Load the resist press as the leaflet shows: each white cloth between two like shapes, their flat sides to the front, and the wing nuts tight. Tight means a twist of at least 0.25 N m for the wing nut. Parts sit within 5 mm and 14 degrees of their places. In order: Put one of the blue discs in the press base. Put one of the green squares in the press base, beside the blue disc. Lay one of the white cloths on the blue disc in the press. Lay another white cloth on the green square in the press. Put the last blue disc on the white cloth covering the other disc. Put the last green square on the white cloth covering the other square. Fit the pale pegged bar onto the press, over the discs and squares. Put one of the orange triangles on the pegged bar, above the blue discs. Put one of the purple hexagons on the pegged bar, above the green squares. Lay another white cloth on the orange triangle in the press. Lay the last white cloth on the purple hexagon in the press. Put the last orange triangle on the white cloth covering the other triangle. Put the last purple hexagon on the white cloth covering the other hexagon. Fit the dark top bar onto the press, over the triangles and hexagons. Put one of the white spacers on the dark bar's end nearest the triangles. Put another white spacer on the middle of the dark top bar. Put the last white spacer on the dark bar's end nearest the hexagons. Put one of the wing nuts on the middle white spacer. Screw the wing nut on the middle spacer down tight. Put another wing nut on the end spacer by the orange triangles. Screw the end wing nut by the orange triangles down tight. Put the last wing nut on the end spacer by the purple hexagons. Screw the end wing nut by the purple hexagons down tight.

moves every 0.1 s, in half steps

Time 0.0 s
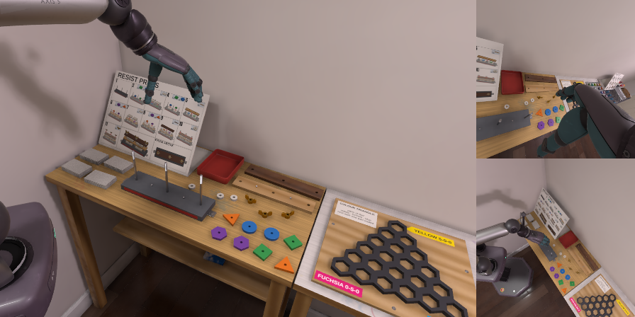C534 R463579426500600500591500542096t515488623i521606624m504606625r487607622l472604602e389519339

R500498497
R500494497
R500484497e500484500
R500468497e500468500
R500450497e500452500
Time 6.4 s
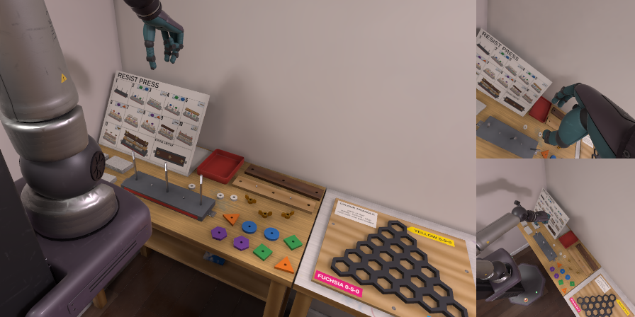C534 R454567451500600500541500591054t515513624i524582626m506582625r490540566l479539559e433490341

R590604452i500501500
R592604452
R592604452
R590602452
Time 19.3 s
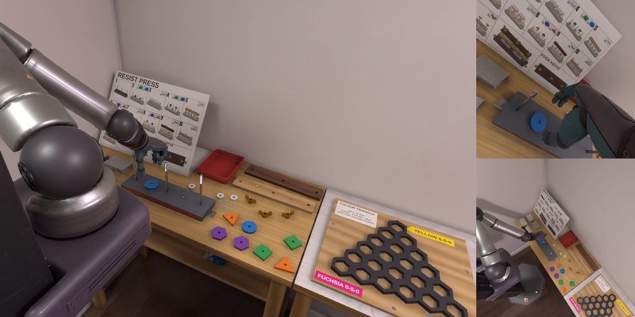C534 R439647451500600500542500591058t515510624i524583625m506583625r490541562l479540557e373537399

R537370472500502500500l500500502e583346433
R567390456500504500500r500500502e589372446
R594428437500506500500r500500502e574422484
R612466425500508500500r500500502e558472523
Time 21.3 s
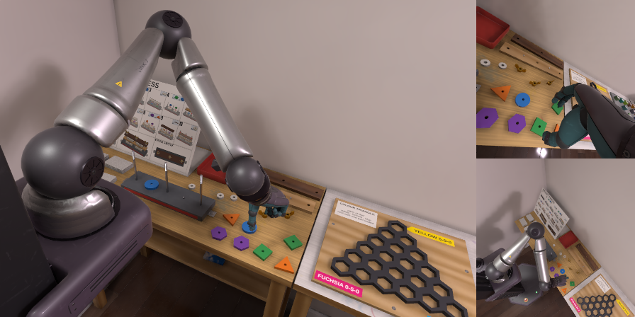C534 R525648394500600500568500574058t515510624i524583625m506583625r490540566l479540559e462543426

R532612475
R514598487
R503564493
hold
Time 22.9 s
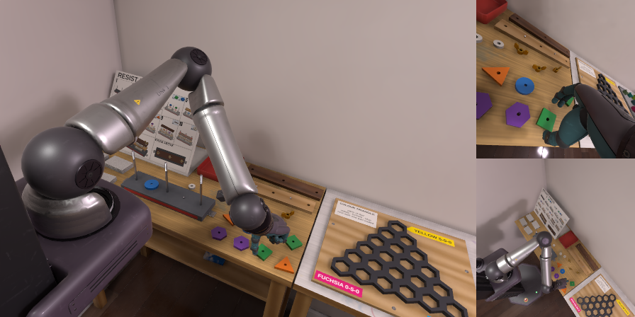C534 R528667392500600501569499573054t515513624i524582625m506582625r490540565l479540559e474561426

R500546498500504498500t500504500i500498500
R500530498t499500500m501500500r500500501
Rt500499500m500499500
R498504500500500500500t500499500
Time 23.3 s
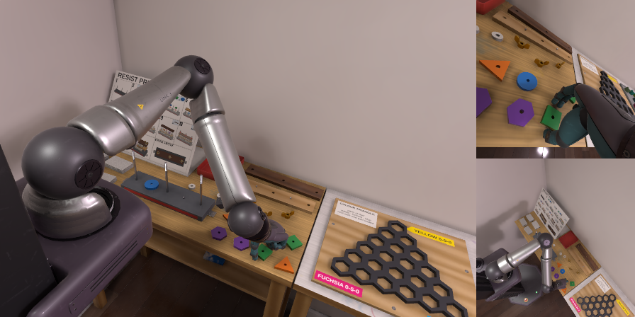C534 R528672392501600501570499572052t515514624i524581625m506580625r490540566l479540559e475565426

hold
hold
hold
R500500498t501512500i500488500m500488500
hold
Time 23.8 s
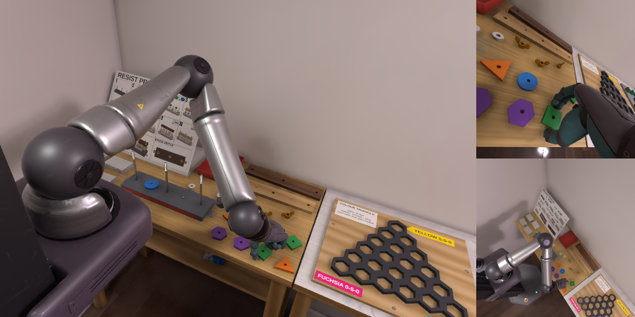C534 R528672392500600500570500572047t514515624i524577626m506577625r490540566l479540559e475565427

Rt501504500i500496500m500499500
Rt501505499i499499499m500499499r500500499
Rt501507498i499498499m500497498r500500497l500500497
Rt501507499m500496499l501500497
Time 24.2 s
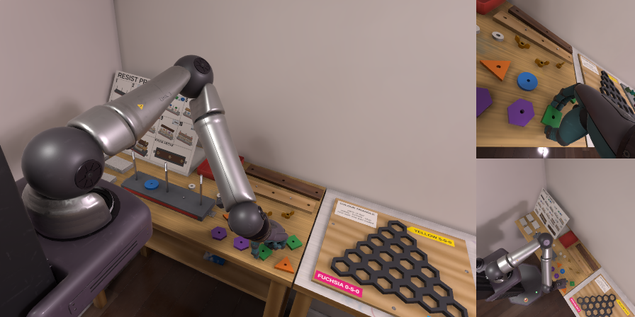C534 R528672392500600500570500572036t515521624i523572625m506572625r490540564l478540557e475565427

Rr500500497
Ri500497500r500500497l501501498
Rt500507499r500500497l500500498
Ri500496499r500500497l500500498
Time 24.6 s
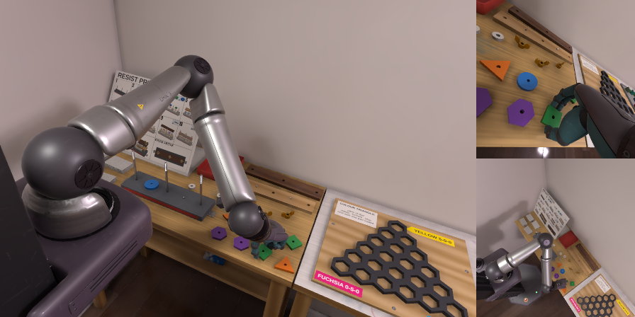C534 R528672392500600500570499572036t515521624i524572625m506572625r490540561l479540555e475565426

Ri500496499m500496499l500500498
hold
R500498498r500501499l500501499
R500490498
R500478498
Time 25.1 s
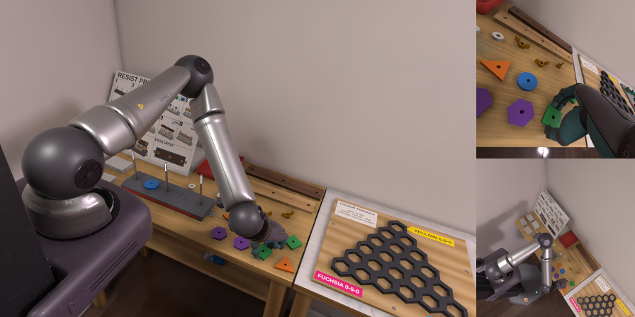C534 R528672392500600500570499572036t515521624i524571625m506572625r490540559l478541553e475565426

R500462498r499501499l500500499
R500452498
R500460498
Rr500501499
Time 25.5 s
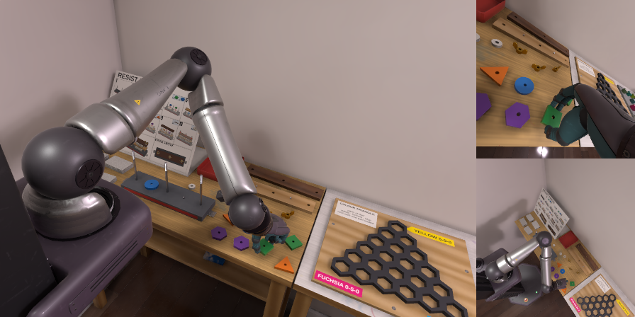C534 R528666392501600501570499572036t515521624i524571625m506572625r490541558l478541552e473560426

hold
hold
R500498498
hold
R498482500
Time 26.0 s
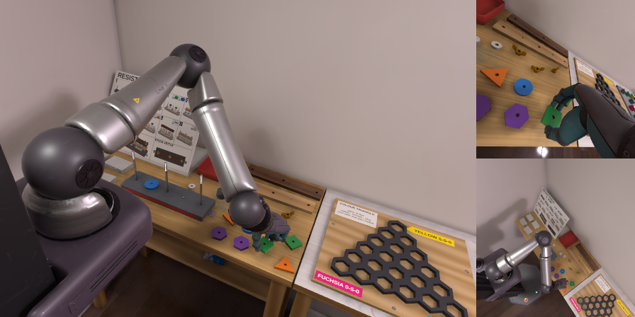C534 R528664392500600501570499572036t515521624i524571625m506572625r490542557l478541552e473559426

R494452501
R482420512
R462398526500496500500e423408505
R437396545500492500500e391402507
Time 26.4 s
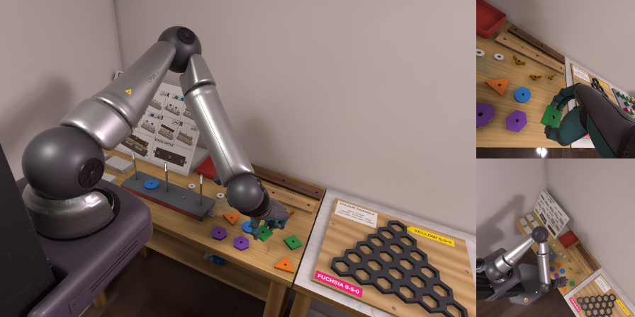C534 R525653395501600500569499572036t515521624i524571625m506571625r490542557l478541552e468550426

R414410561500488500500
R398430573500484500500
R389446579500480500500
R383454582500478502500
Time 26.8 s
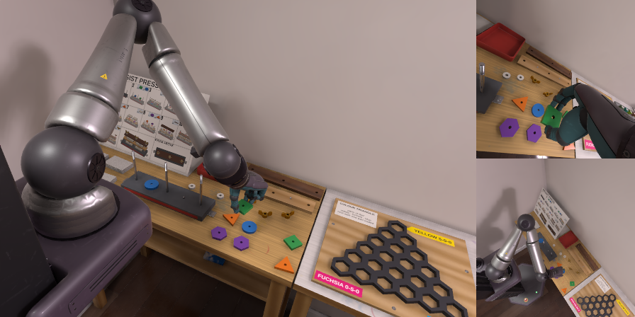C534 R509641406501600500562499578036t515521624i524571625m506571625r490542557l478541552e446536427

R384456584500476502500
R382458584500476502500
R384458584500476500500
R382460584500478500500
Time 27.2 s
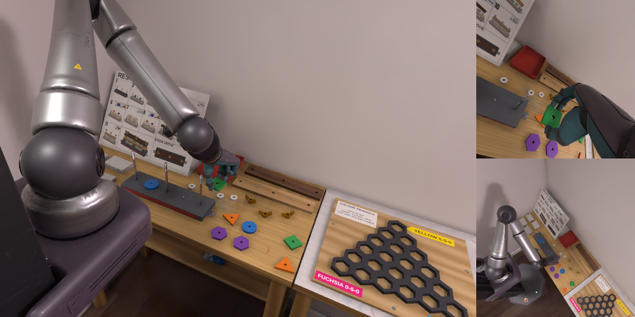C534 R491634420501600500552499586036t515521624i524571625m506571625r490542557l478541552e423525420

R382462584500478500500
R386480583500482502500
R391510578500486502500
R411552566
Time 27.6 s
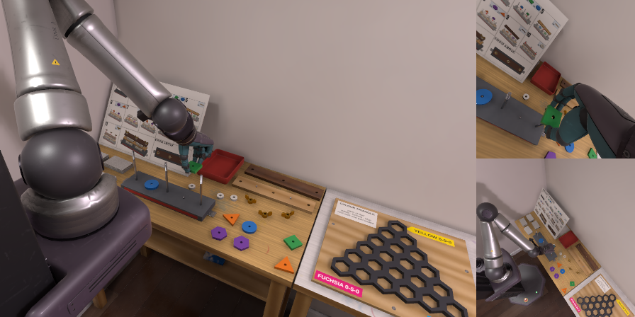C534 R473632433500600500543500590036t515521624i524571625m506571625r490542557l478541552e405517407

R437594545
R466622523502498500500
R487636509
R498624500
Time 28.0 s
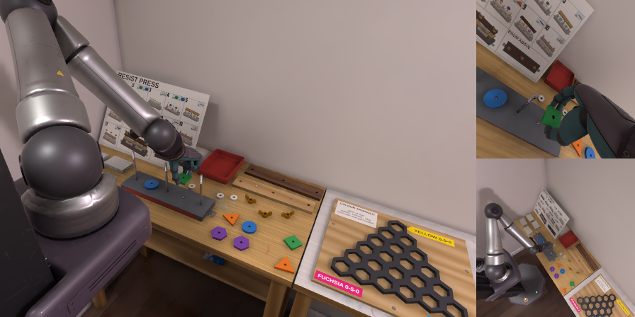C534 R466651438500600500542500591036t515521624i524571625m506571625r490542557l478541552e396535417

R501600496
R501566494
R501534496
hold
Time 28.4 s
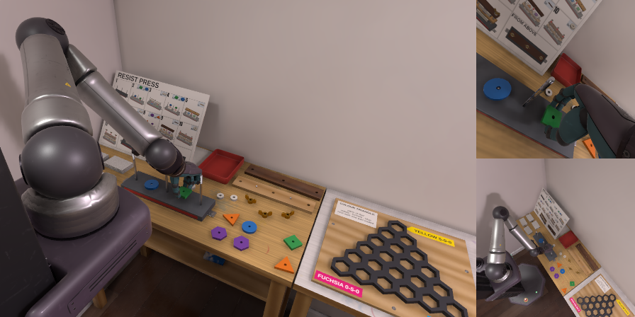C534 R466662438500600501542499591036t515521624i524571625m506571625r490542557l478541552e395551424

hold
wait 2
R500508498
R502518498
R502524498
